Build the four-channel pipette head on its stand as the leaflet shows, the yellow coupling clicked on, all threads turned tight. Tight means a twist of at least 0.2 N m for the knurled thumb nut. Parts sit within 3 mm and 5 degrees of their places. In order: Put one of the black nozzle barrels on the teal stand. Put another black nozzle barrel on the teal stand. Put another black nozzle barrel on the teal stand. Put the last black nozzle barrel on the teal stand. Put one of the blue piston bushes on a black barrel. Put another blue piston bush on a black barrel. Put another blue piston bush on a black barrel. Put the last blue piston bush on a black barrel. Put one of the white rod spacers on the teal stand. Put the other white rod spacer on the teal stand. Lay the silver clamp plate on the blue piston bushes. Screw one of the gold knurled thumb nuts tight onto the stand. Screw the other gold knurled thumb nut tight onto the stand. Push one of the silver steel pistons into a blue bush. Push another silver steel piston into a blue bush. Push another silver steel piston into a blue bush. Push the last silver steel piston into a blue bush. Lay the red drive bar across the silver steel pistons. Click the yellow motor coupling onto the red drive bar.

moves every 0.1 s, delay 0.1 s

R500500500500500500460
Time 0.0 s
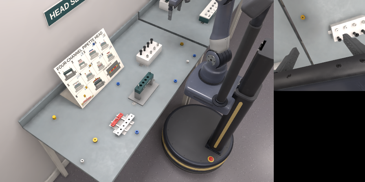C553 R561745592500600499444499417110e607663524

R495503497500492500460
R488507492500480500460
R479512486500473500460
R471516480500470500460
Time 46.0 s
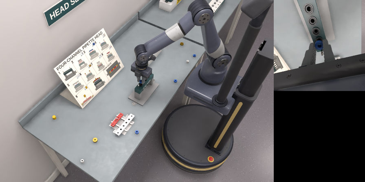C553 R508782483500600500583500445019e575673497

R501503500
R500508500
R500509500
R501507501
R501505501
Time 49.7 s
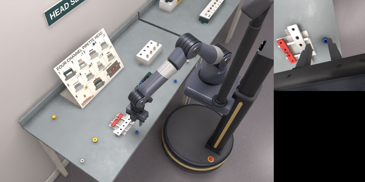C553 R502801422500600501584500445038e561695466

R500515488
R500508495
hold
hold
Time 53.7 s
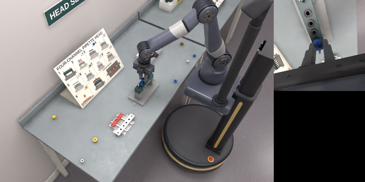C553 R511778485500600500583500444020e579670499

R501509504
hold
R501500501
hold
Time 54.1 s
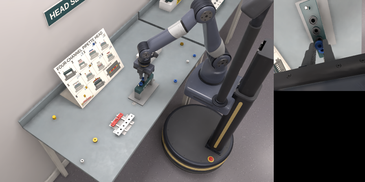C553 R511782488500600500583500444020e578671500

R501500501
R501504500
R501508501
R501508501
R501507501
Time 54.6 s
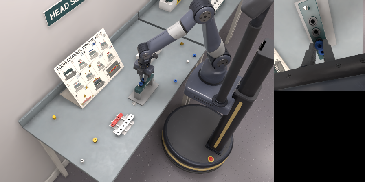C553 R512785488500600500583500444020e576672500

R501506500
R501505500
R501505501
R501507501
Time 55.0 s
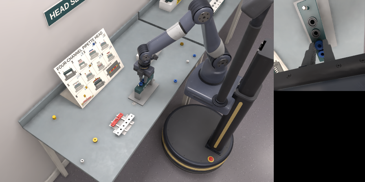C553 R512787488500600500583500444020e575672499

R501509501
R501512501
R501514501
R501514501
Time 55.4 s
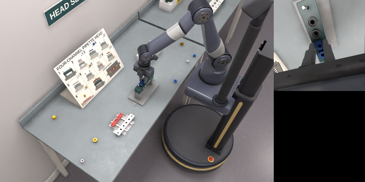C553 R511788488499600500583500444020e574673499

hold
R501515501
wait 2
R501507501
R501500501500500499513
R501499501
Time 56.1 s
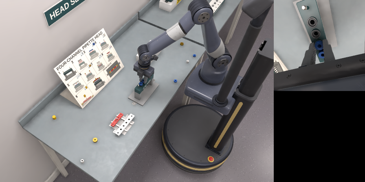C553 R511788488499600500583501444020e574673499

hold
hold
R501497500
R502488500
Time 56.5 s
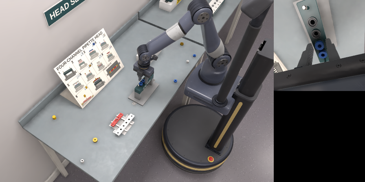C553 R511788488500600500583500444033e574673499

R501478501
R501476501
R501480501
R501488500
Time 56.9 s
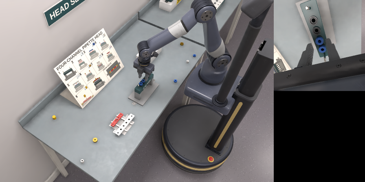C553 R511780488500600500583500445033e579671500

hold
hold
R501500501
hold
B500506500
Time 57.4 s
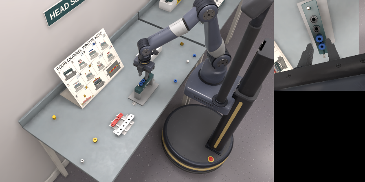C553 R511777488500600500583500445033e580670500

B500516500
B500528501
B500538501
B500547501
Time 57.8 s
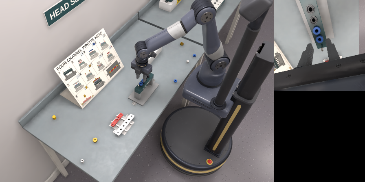C553 R507777481500600500583500445033e576670495

B500554501
B500560502
B500563502
B500565502
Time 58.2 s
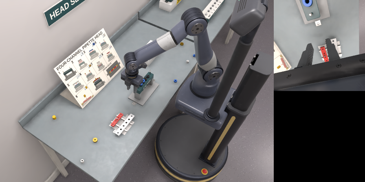C553 R493777460500600500584500445033e563670476

B500565502
B500563502
B500559501
B500552501
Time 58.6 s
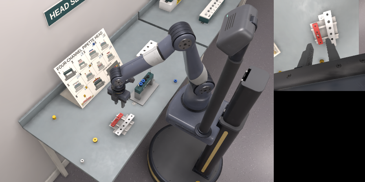C553 R477777436500600500584500446033e548670452

B500544501
B500534501
B500524501
B500513500
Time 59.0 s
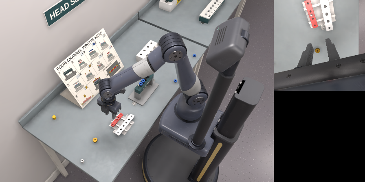C553 R468777421500600500584500446033e537670435

hold
hold
hold
hold
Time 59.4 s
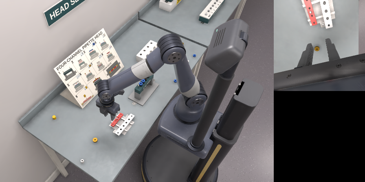C553 R467777419500600500584500446033e535670433

hold
hold
hold
R509501508500500500505
R518503517
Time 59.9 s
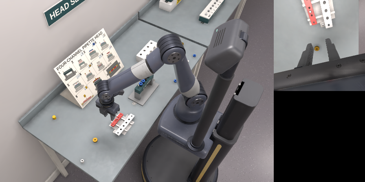C553 R467778419500600500584500446033e535670432

R527506526
R534507531
R538508535
R539509537
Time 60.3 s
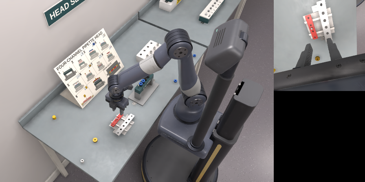C553 R479780431500600500584500446038e542667436

R540509538
R540509537
R540509537
R540509537
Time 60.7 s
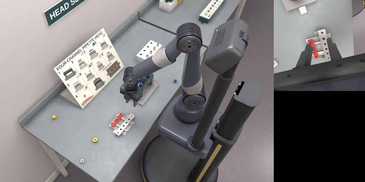C553 R496785447500600500584500446038e552663441

R540510537
R539510537
R539510538
R539510537
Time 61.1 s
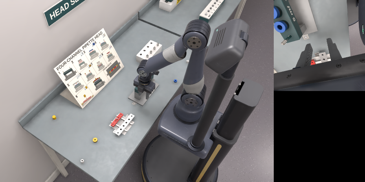C553 R514789463499600499584500446038e560662445

R539510537
R539510538
R539510538501501499500
R539511538
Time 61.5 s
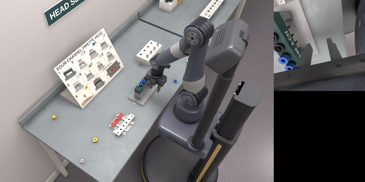C553 R531793479499600499584500445038e563662449

R539512538
R539512538
R539512538
R538513537500500499500
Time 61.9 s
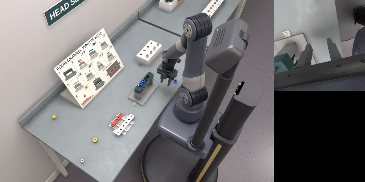C553 R548799495499600500583500445038e564664459

R535514535
R530513530
R523512522
R514511515
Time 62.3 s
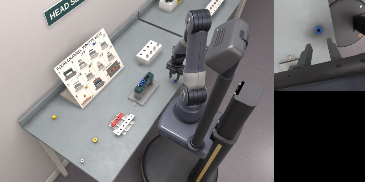C553 R562804508499600499583500445038e567668473

R507507508
hold
hold
hold
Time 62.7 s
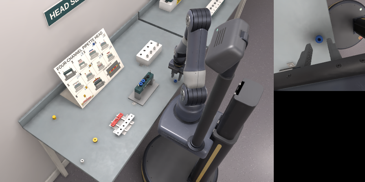C553 R565807511500600500583500445038e569670479

hold
hold
R499500500
hold
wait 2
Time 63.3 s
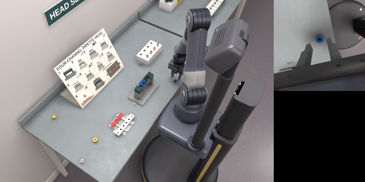C553 R564807511500600500583500445038e568670479

R501507500
R501514500
R501516500
R501514500
R500510500
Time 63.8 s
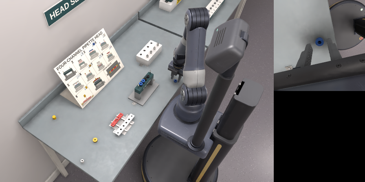C553 R565812511500600500583500445038e568673484

R500507500
hold
hold
R500500499500500500462
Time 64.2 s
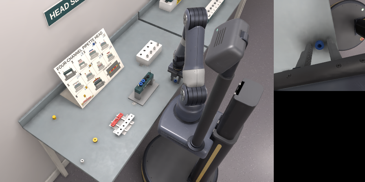C553 R565815511500600500583500445038e568675488

R500500499
hold
hold
hold
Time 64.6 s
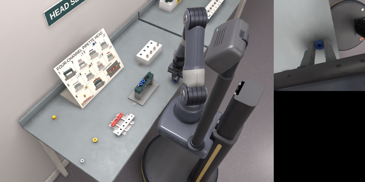C553 R565815511500600500583500445021e568675488

hold
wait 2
R498489499
R494478498
R486470494
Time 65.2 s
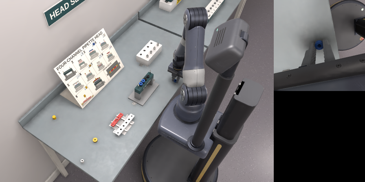C553 R564813511500600500583500445020e568674486

R477466491
R471465489
R467465488
R464466487
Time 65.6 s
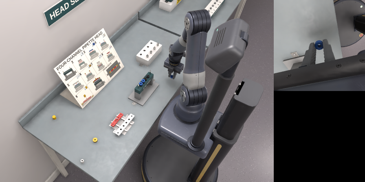C553 R555799508501600500583500445020e566666469

R463468487
R462471486
R460473486
R458476486
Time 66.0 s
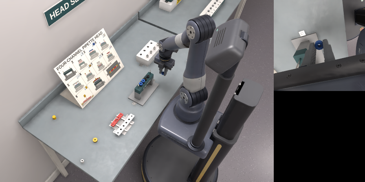C553 R539785502501600500583499445020e566662453

R457480485
R459490486
R465501488
R478511493
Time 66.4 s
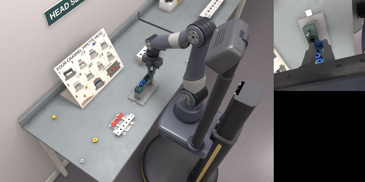C553 R521777495501600500583499445020e564662449

R489515497500500501500
R497510499
hold
hold
